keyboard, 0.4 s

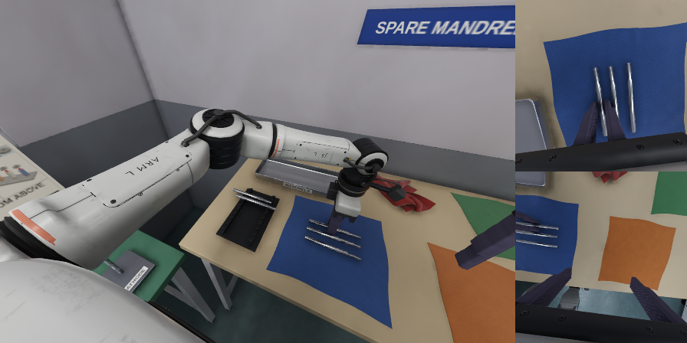R 415 300 98, 0 100 0, 91 0 -42, 128. L 226 464 294, 1 100 0, -40 0 -92, 16. Base. Head 25 40. Camera 1330, 0 64 77, 100 0 0

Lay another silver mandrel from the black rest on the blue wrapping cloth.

L> a13 r31 w6
